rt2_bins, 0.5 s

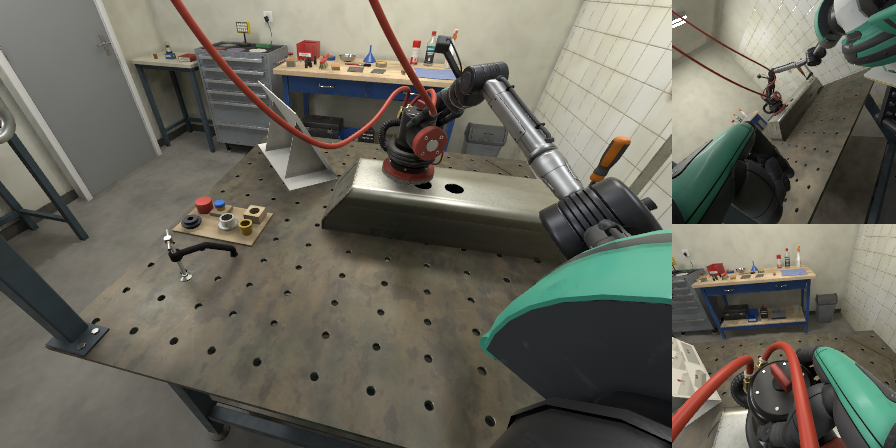R 606 -627 296, 58 27 -77, 44 -90 1, 77, tips 20 5 124, 21 96 124, 3 97 125, -13 94 122, -27 88 110. L 346 319 338, 6 -42 -91, -9 90 -42, 0, tips 21 -44 80, 17 -47 124, 6 -44 75, -10 -40 66, -22 -38 60. Base. Head -32 38. Camera 88 -45 564, 65 -42 -64, -53 -85 2

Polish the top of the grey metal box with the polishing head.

0 117 116 127 127 128 122 89 128 128 128 128 128 128 128 128 128 128 128 128 128 128 128 128 128 128 128 128 128 255 128 128 128 128 128 128 128 128 128 128 128 128 128 128 128 128 128 128 128 128
